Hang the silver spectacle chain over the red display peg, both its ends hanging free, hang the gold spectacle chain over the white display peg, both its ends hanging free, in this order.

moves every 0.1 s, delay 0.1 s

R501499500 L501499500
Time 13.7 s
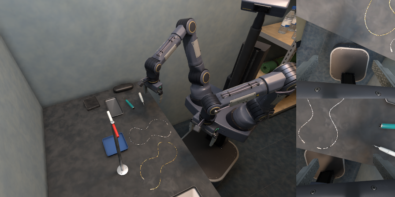C544 R511699454500600500431500572110e559613510 L569699382500600500431500572110e642614394

B502503505
B509512517
B517525533
B524536547
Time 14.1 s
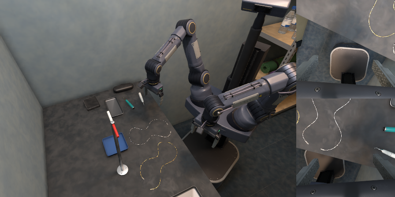C544 R511699447500600500429501570110e558613506 L572698377500600500429501570110e644614392

B528544558
B532550566
B532552568
B531550566
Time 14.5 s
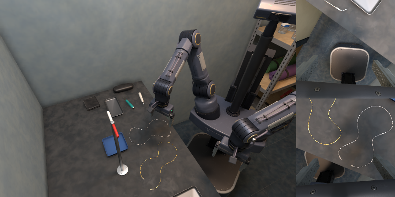C544 R523699403500600500418500557110e558613473 L595699344500600500418500557110e661614374

B528544559
B523534547
L499499503 B516523532
B507511515
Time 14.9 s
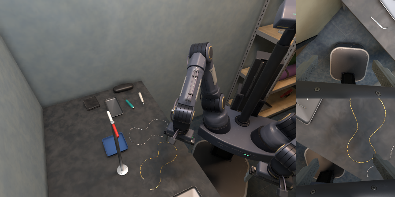C544 R540699367500600501410500543110e564613439 L620699320500600500410500543110e682614359

hold
hold
hold
hold
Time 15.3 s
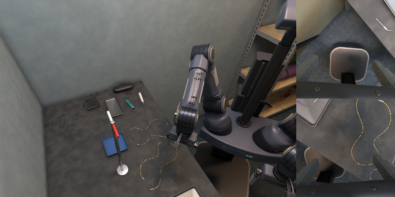C544 R541699365500600500409500542110e566613434 L622698319500600500409500542110e686614357

hold
hold
hold
R494501506500499500460
R486503512500497500460
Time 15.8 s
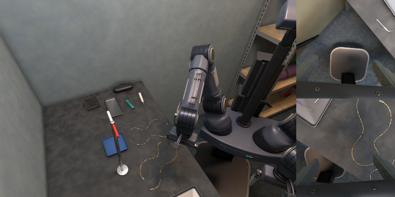C544 R541699364500600500409500542110e566613434 L622699319500600500409500542110e685614357

R475506521500496500460
R468508527500494500460
R462510531500493500460
R459511533500493501460
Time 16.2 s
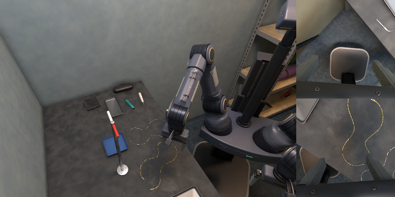C544 R532701372501600500407500536074e566613436 L622699319500600500409500542110e685614357

R459510533500493501460
R458510533500493501460
R458510534500493500460
R458511534500493500500
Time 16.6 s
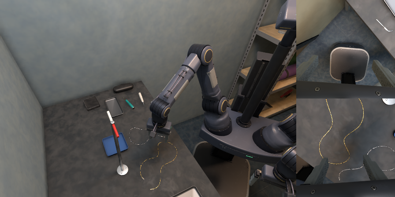C544 R514706385500600500404500526070e564614437 L622699319500600500409500542110e685614357

R458511534500493501461
R459511533500492501500
R459512533500492501500
R461514532500493501500
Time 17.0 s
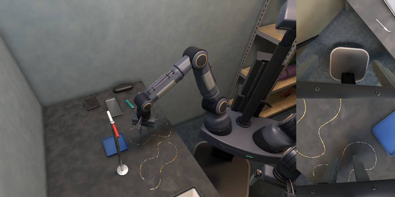C544 R496711399500600500401500516022e557617434 L622699319500600500409500542110e685614357

R463519531500493501500
R465526529500493500500
R472534523500494500500
R481538516500495501500
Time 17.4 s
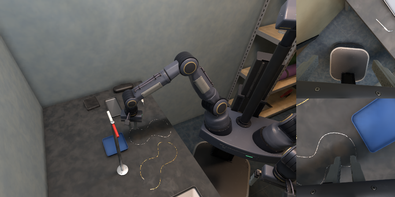C544 R480719412501600500400501505019e547624432 L622699319500600500409500542110e685614357

R491532508
R497523504500499501500
R500511501
R501504500
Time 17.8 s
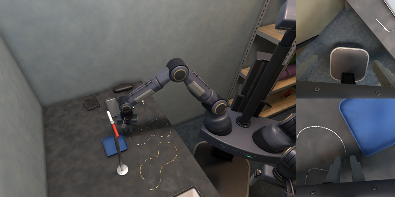C544 R474733417500600500400500501019e539631431 L622699319500600500409500542110e685614357

R501499500
hold
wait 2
R502498500
R502497500
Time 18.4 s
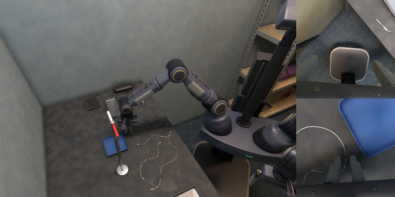C544 R474734417500600500400500501019e538632430 L622699319500600500409500542110e685614357

hold
hold
hold
R501501501
R501503500
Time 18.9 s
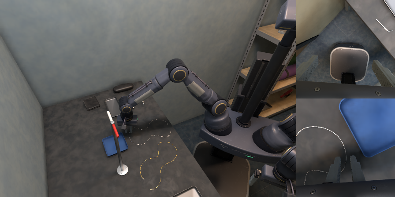C544 R475734417500600500400500501019e539631430 L622699319500600500409500542110e685614357

R502504500
R502505500
R501505500
R501505500
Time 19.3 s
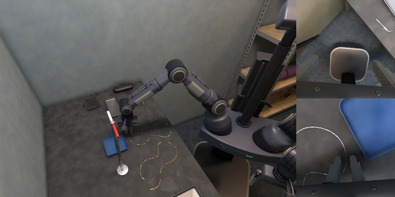C544 R475736417500600500400500501019e538632430 L622699319500600500409500542110e685614357

R501505500
R501505500
R501505500
R501504500
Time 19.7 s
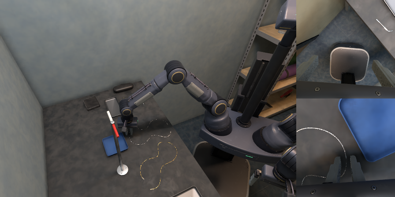C544 R475739416500600500400500501019e537633430 L622699319500600500409500542110e685614357

R501504500
R501504500
R501505501
R501505501
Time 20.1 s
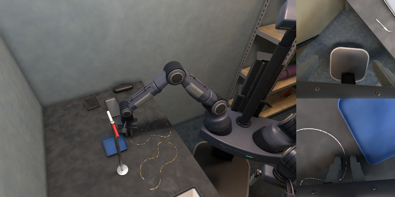C544 R475741416500600500400500501019e536634429 L622699319500600500409500542110e685614357

R501499500
hold
hold
hold
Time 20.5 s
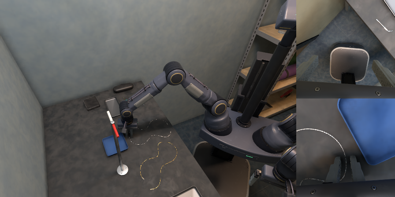C544 R475741416500600500400500501019e536635429 L622699319500600500409500542110e685614357

hold
hold
hold
R501500500
hold
hold
R501500500500500500482
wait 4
R501500501
